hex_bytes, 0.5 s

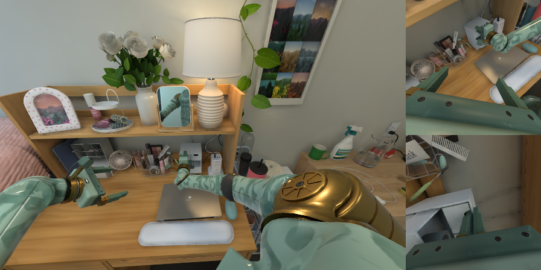R -109 537 665, -5 0 100, 1 -100 0, 4. L -322 405 338, 32 62 71, 69 35 -63, 110. Camera 711, 0 52 86, 100 0 0

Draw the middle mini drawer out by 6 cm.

7FC7747FF800800800FF5800800800800800800000
